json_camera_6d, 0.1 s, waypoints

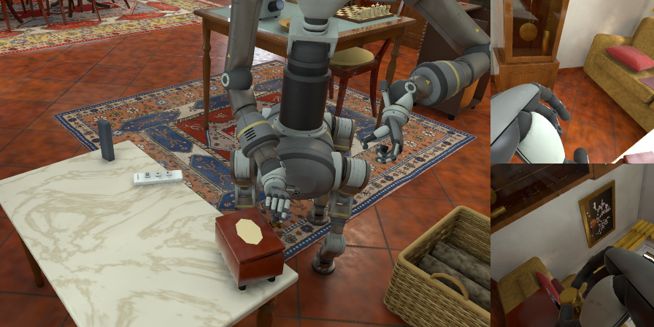R 85 157 1089, -17 92 -35, 22 -31 -92, 11, tips 14 22 90, 14 55 92, 5 37 58, -8 35 51, -18 34 46. L 294 -19 1018, -79 61 4, -42 -60 68, 23, tips 14 -15 91, 14 -64 91, 5 -37 62, -8 -34 56, -18 -32 50. Camera 819, 5 -85 -53
{"right": {"position": [0.085, 0.157, 1.089], "rotation": [0.960, 0.236, 0.151, 0.222, -0.314, -0.923], "gripper": 0.011, "thumb": [0.014, 0.022, 0.090], "index": [0.014, 0.055, 0.092], "middle": [0.005, 0.037, 0.058], "ring": [-0.008, 0.035, 0.051], "little": [-0.018, 0.034, 0.046]}, "left": {"position": [0.294, -0.019, 1.018], "rotation": [-0.439, -0.526, -0.729, -0.420, -0.597, 0.684], "gripper": 0.023, "thumb": [0.014, -0.015, 0.091], "index": [0.014, -0.064, 0.091], "middle": [0.005, -0.037, 0.062], "ring": [-0.008, -0.034, 0.056], "little": [-0.018, -0.032, 0.050]}}

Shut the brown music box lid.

{"right": {"position": [0.085, 0.159, 1.090], "rotation": [0.960, 0.235, 0.149, 0.220, -0.313, -0.924], "gripper": 0.009, "thumb": [0.014, 0.024, 0.089], "index": [0.015, 0.052, 0.091], "middle": [0.005, 0.037, 0.058], "ring": [-0.008, 0.035, 0.051], "little": [-0.018, 0.033, 0.046]}, "left": {"position": [0.294, -0.019, 1.017], "rotation": [-0.437, -0.529, -0.728, -0.417, -0.598, 0.685], "gripper": 0.023, "thumb": [0.014, -0.015, 0.091], "index": [0.014, -0.064, 0.091], "middle": [0.005, -0.037, 0.061], "ring": [-0.008, -0.034, 0.056], "little": [-0.017, -0.032, 0.049]}}
